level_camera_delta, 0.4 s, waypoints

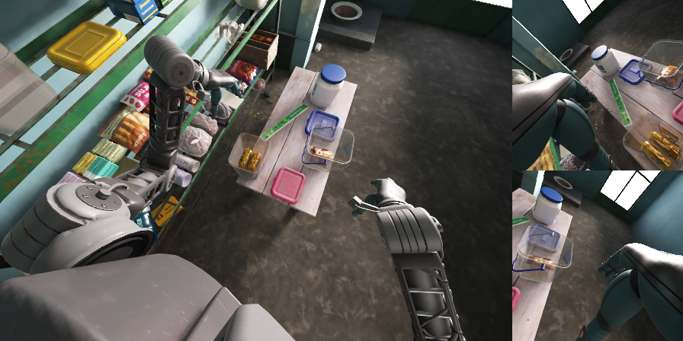R 329 507 109, 5 100 5, 65 -7 75, 96, tips 15 -12 123, 21 106 124, 4 106 125, -13 107 122. L -95 441 402, 0 100 0, -66 0 -76, 96, tips 15 12 123, 21 -106 124, 4 -106 125, -13 -107 122. Base. Head 41 69. Camera 1465, 0 93 36, 100 0 0

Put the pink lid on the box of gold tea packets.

R500597500t500500500i500500500r500500500 L500597500 B500500500
